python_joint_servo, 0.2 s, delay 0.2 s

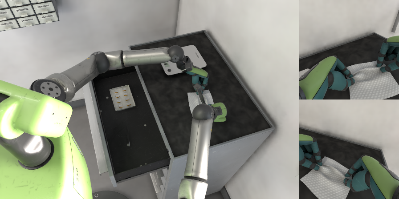R joints 64 -1 -66 68 32 -64 75, 654 169 179, 2 44 -90, 100 -4 0, 0, tips 15 35 125, 17 52 126, 6 44 74, -10 40 66, -21 39 60. L joints 51 49 -44 81 74 -57 24, 661 281 179, -2 -44 -90, -100 4 0, 0, tips 16 -37 125, 17 -52 126, 6 -43 74, -10 -40 66, -22 -39 60. Camera 230 -289 1049, 18 56 -81, 95 -30 0
right.servo_j([1.124, -0.019, -1.153, 1.188, 0.551, -1.112, 1.317])
right.gripper.move(0.000)
right.move_thumb(0.015, 0.035, 0.125)
right.move_index(0.017, 0.052, 0.126)
right.move_middle(0.006, 0.044, 0.074)
right.move_ring(-0.010, 0.040, 0.066)
right.move_little(-0.021, 0.039, 0.060)
left.servo_j([0.896, 0.849, -0.769, 1.414, 1.285, -0.993, 0.422])
left.gripper.move(0.000)
left.move_thumb(0.016, -0.037, 0.125)
left.move_index(0.017, -0.052, 0.126)
left.move_middle(0.006, -0.043, 0.074)
left.move_ring(-0.010, -0.040, 0.066)
left.move_little(-0.022, -0.039, 0.060)

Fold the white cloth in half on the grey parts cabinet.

right.servo_j([1.137, -0.016, -1.144, 1.209, 0.546, -1.129, 1.319])
right.move_thumb(0.015, 0.044, 0.124)
right.move_index(0.018, 0.047, 0.125)
right.move_middle(0.006, 0.044, 0.075)
right.move_ring(-0.010, 0.041, 0.066)
right.move_little(-0.020, 0.039, 0.060)
left.servo_j([0.908, 0.856, -0.757, 1.430, 1.287, -1.002, 0.429])
left.move_thumb(0.017, -0.056, 0.118)
left.move_index(0.020, -0.035, 0.119)
left.move_middle(0.006, -0.043, 0.071)
left.move_ring(-0.010, -0.040, 0.063)
left.move_little(-0.021, -0.039, 0.057)
